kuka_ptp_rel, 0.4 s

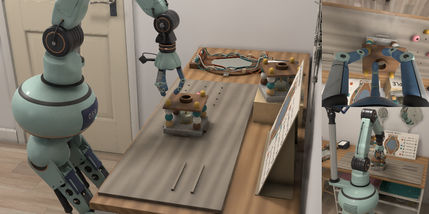R joints 4 13 121 0 38 -71, 385 -32 949, 0 -1 -100, 40 92 -1, 37, tips 0 -27 146, 23 13 146, -23 13 146. Torso joints 268. Base. Camera 832 -1617 1640, -26 87 -42, 96 27 -3

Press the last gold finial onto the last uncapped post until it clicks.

PTP_REL {A1 -9.85, A2 -1.37, A3 3.06, A4 -2.38, A5 -1.63, A6 13.65}
